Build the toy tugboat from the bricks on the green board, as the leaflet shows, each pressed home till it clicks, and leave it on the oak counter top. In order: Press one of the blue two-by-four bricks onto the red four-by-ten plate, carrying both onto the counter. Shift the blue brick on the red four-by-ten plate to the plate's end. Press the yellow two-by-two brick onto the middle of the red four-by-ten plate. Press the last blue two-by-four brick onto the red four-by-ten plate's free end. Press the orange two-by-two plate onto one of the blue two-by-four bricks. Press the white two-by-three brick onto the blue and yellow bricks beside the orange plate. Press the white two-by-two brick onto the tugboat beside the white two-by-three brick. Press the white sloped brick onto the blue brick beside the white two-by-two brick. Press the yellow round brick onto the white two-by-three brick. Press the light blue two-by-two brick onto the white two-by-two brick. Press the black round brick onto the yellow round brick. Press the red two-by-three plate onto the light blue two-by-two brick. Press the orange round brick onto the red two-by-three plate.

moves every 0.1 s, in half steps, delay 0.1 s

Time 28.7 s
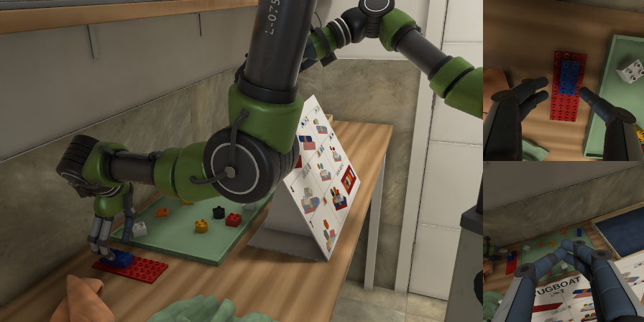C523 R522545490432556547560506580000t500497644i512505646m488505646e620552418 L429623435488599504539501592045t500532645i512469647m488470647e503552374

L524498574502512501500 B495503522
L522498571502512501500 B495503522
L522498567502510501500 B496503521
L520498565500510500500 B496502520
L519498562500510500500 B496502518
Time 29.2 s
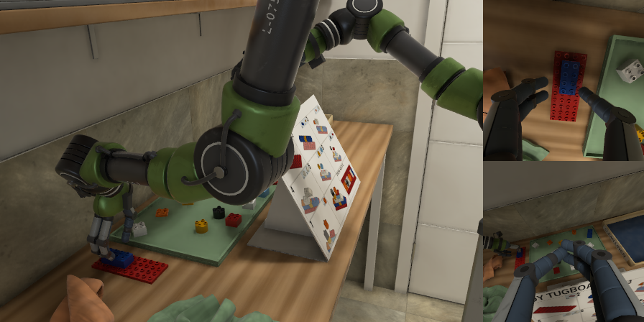C523 R514545483428556541553506585000t500497644i512505646m488505646e617552418 L429623435488599504539501592045t500532645i512469647m488470647e500550371

L521498559500510500500 B496502517
L518498555500510500500 B496502516
L519500551500508500500 B496502516
L515498549500508500500 B497502515
L514498543503506500500 B497502514
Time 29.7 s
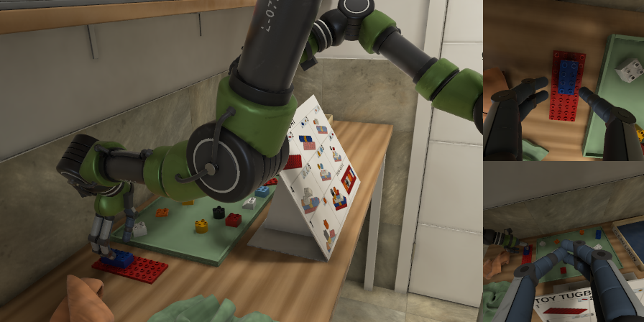C523 R508545476426556537548506588000t500497644i512505646m488505646e615552418 L429623435488599504539501592045t500532645i512469647m488470647e498548369

L514498541503506500500 B497502512
L512498537500506500500 B498502511
L512496534500506500500 B498501509
L510498530 B498501508
L510500524500504500500 B498501507
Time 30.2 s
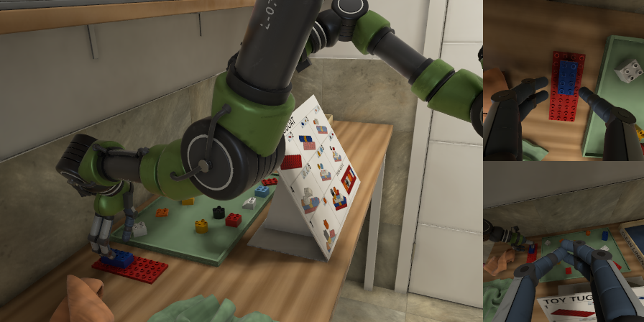C523 R504545472424556533544506590000t500497644i512505646m488505646e613552418 L429623436488599504539501592045t500532645i512469647m488470647e497547368

L508498520 B499501506
L507498516 B499500505
L504498510500502500500 B499500503
R501500499 L504498507 B500500502
hold
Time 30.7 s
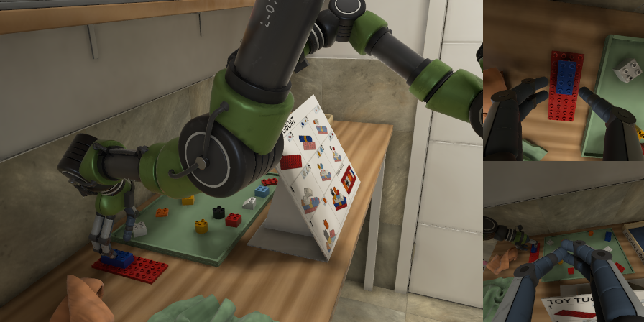C523 R502545469424556532542506591000t500497644i512505646m488505646e613552418 L429623436488599504539501592045t500532645i512469647m488470647e497546368

hold
hold
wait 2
R503500497
R501506499e499508501 L501496499e500508500
R501516499e499518501 Le501518499
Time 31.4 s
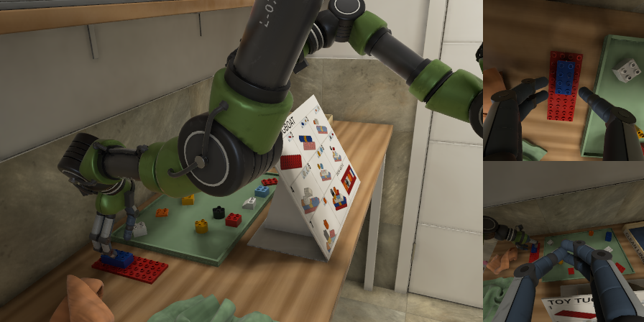C523 R502546469424556532542506591000t500497644i512505646m488505646e613552418 L429623437488599504540501592045t500532645i512469647m488470647e496546368

R501528499e497530503 Le504532496
R501536499e497540503 Le504542496
R501542499e497546503 Le506548497
R503544500e497548503 L501498499e504550496
R503542500e499544501 Le503546497
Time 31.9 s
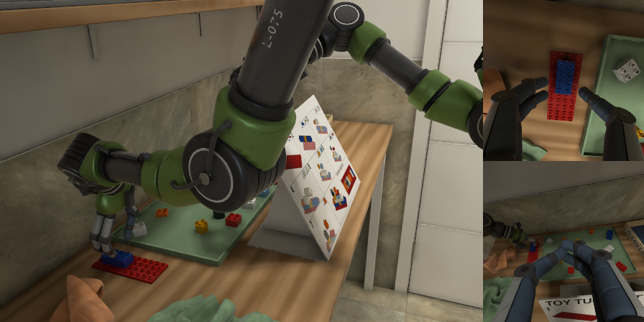C523 R502550469424556532542506591000t500497644i512505646m488505646e613558418 L429623437488599504540501592045t500532645i512469647m488470647e497552367

R503534500e499538501 Le501538499
R501524499e499526501 L501500499
hold
hold
hold
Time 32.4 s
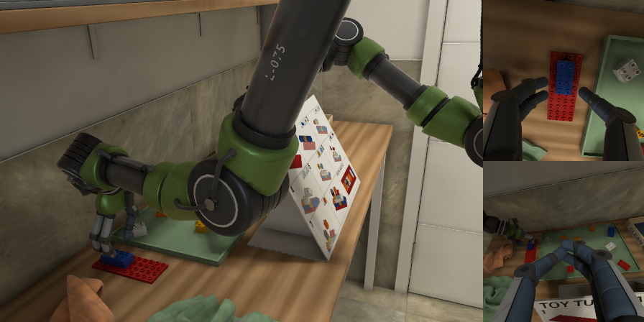C523 R502558470424556532542506591000t500497644i512505646m488505646e613565418 L429623437488599504539501592045t500532645i512469647m488470647e498559367

R476504492504504496500 L500508503494500494500
R447508484510508493500 L497520506488500487500
R409524468516512488500 L497528506485502484500
R385540452520514484500 L497534503485502484500
R382562430520516484500 L499532501
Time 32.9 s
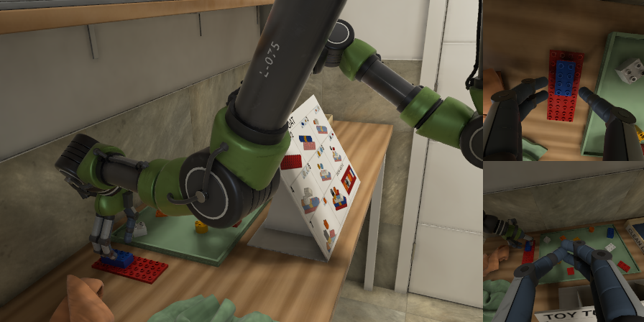C523 R496559468427557537545501589000t500497644i512505646m488505646e610565422 L429625437493600500540503592045t500532645i512469647m488470647e494557370

R389578415519514485500 L500526497494500494500
R408594403516512488500 L503520497
R423606399512508489500 L503514497
R435616399
R440624402503502494500
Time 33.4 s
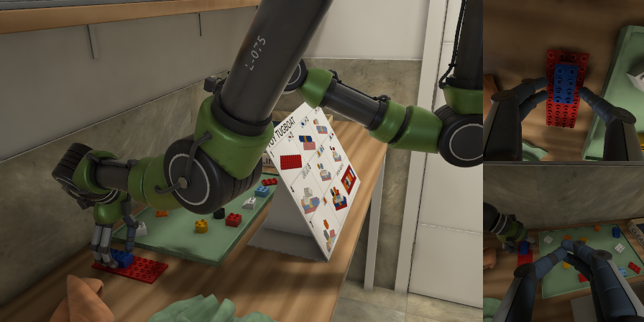C523 R474575453437559550553485583000t500497644i512505646m488505646e600566429 L429631437498600495540505591045t500532645i512469647m488470647e490554373

R444630407499498496500
R446632411496496498500
R444634421492492500500
R437634430487488501500
R423628451482484504500
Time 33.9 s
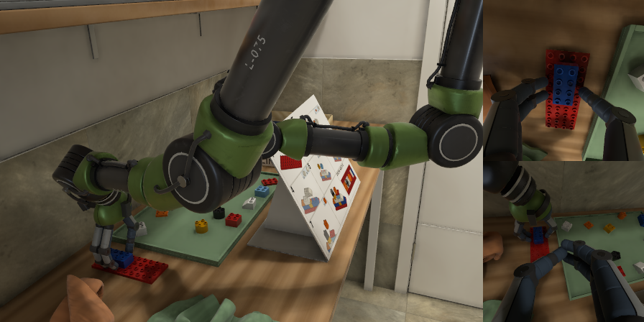C523 R462601435439561550552483584000t500497644i512505646m488505646e592566428 L428631437498600495540505591045t500532645i512469647m488470647e490554373

R413618472476480506500
R414590496477482508500
R426562512480486508500
R453532517487490507500
hold
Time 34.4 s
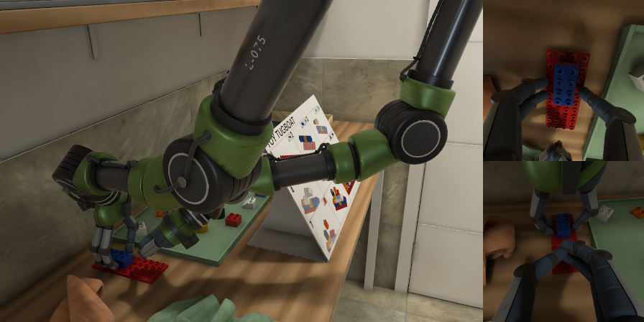C523 R447622428432564536543495590000t500497644i512505646m488505646e574563428 L428631437498600495540505591045t500532645i512469647m488470647e490554373

hold
hold
hold
hold
R494516503 Lt500495500i500506500m500505500
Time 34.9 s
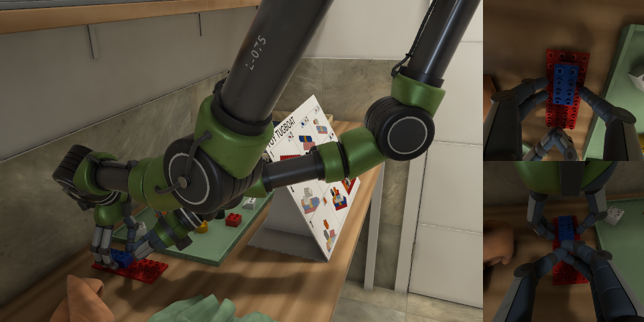C523 R442624430430564531540500592000t500497644i512505646m488505646e571562429 L429631437498600495540505591045t500532645i512469647m488470647e490554373

R490530507 L500498500
R490536507 Lt500495500m500505500
R494532506 Lt500495500i500506500m500505500
R496526504 Lt500495500i500506500m500505500
R497524503 L503498500t500495500i500506500m500505500
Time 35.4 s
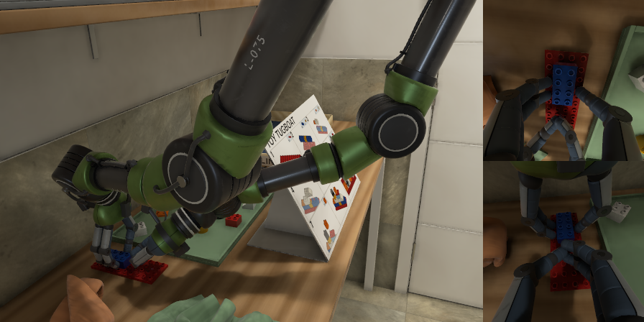C523 R440629430430564531540500592000t500497644i512505646m488505646e567560429 L428631437498600495540505591035t500527645i512474647m488474647e490554373

R496520501 Lt500497499i500503499m500502499
R499522501i500499499 Lt500488496i500509497m500508497
R500524503 Lt500479492i500517494m500515495
Rm500500501 Lt500475488i500522491m500521492
Rt500499500 Lt500478490
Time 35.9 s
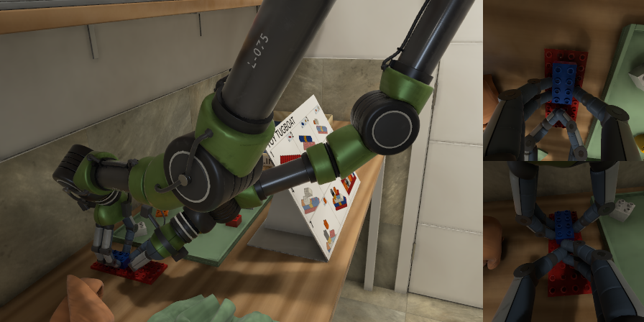C523 R439631431429563532540499592000t500497644i512505646m488503644e563559429 L429631437497600495540506591027t500521644i512477647m488477646e490554374

R501520499497500497500m500502502 Lt500477490i500523491m500522492
hold
hold
Ri500499500
R501522499 L501496501
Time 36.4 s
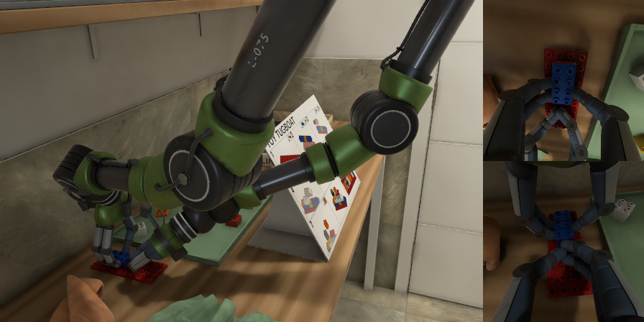C523 R439632431430564532541500591000t500496644i512504646m488503643e563559429 L429631437497600495540506591025t500520644i512477647m488478646e489554374

R501526499m500502503 L503494500
R500528500 L503490500
L503486500
Rm500503504 L503484500
L501480501
L501478501
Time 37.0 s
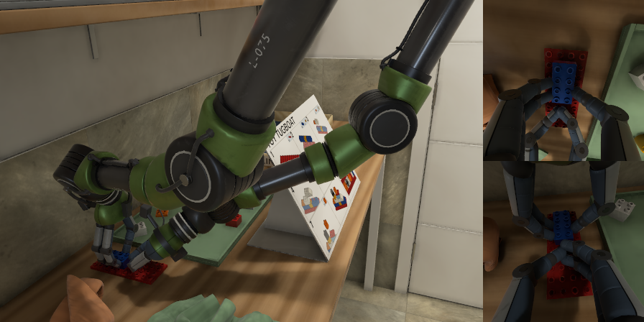C523 R439632432430564532541499591000t500496644i512504646m488502641e562559429 L429631437497600495540506591025t500520644i512477647m488478646e490554373

hold
Rt500499500
hold
Rm500504504 L497504500
hold
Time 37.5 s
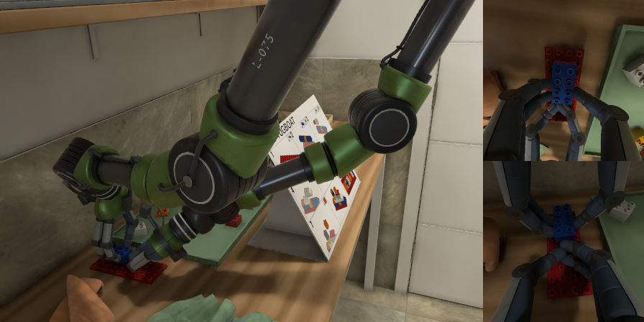C523 R439632431430563532541500591000t500495644i512504646m488502642e561558429 L429628437497600495540506591025t500520644i512478646m488478646e490554373

hold
hold
R507514496
R511502495
R513488493 L490502501
R521472491 L483498505499500499500
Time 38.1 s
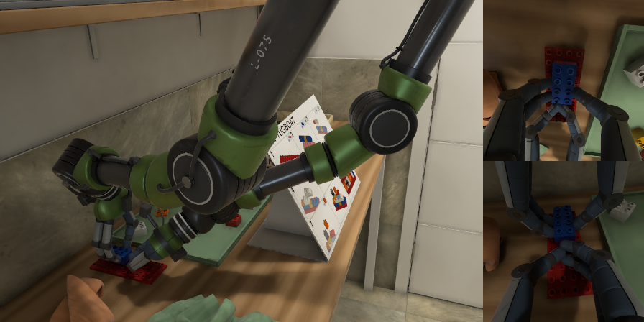C523 R439632431430564532541500591000t500495644i512504646m488503643e563559429 L429628437498600495540506591025t500520644i512478646m488478646e490554373

R546446481506504497500 L480494505
R573418475513510496500 L483492505499498499500
R592402481519516493500 L489492503
R598394498521518494500
R587390522520518495500m500499500
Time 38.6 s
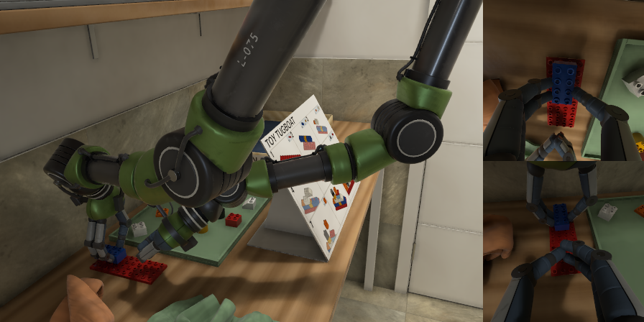C523 R448622428433564536543494590000t500495644i512504646m488506646e577564428 L425628438499600494540506592025t500520644i512478646m488478646e487552375

R577388540517516498500 L499500501
R564386555513514499500t500501500
R556386565510510499500
R552386572m500499500
R550386576504504502500
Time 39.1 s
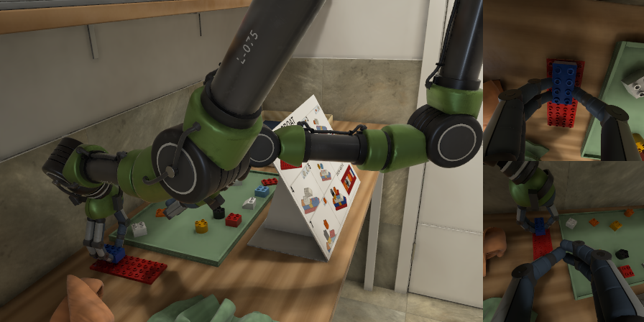C523 R463599435439561550552484584000t500495644i512504646m488505646e593566428 L424628438499600494540506592025t500520644i512478646m488478646e486551376

R552390578501502504500
R554392581500500506500
R559396582497496508500
R564400582494494508500m500498500
R576408580491492511500t500501500
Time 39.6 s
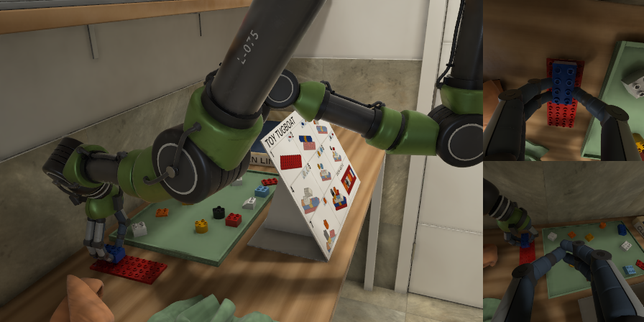C523 R473577451437560550552485584000t500495644i512504646m488505646e600566429 L425628438499600494540506592025t500520644i512478646m488478646e486551375

R587414577488490514500
R603430571484488515500
R612442560483486517500m500499499
R608460544483486514500
R593474528484488512500
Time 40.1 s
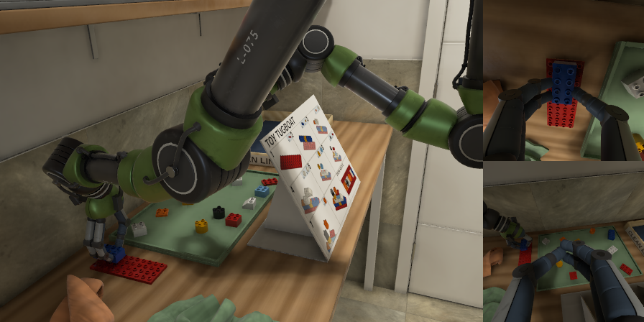C523 R488562465430558541548495588000t500495644i512504646m488505646e608566425 L425628438499600494540506592025t500520644i512478646m488478646e486551375

R562486513
R532494505494498506500
Rt500501500
hold
Rt500502500
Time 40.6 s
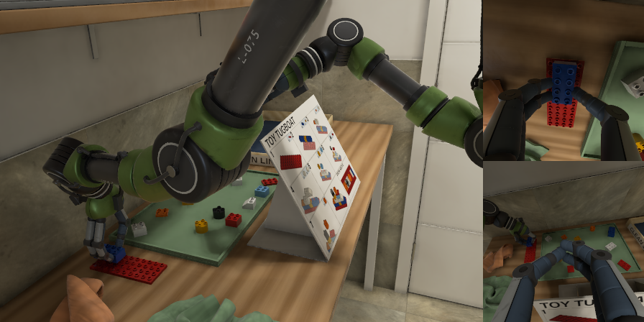C523 R502558469423556532542506591000t500495644i512504646m488505646e613565418 L425628438499600494540506592025t500520644i512478646m488478646e486551376

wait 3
R503500497
L500498497
hold
R500500497
hold
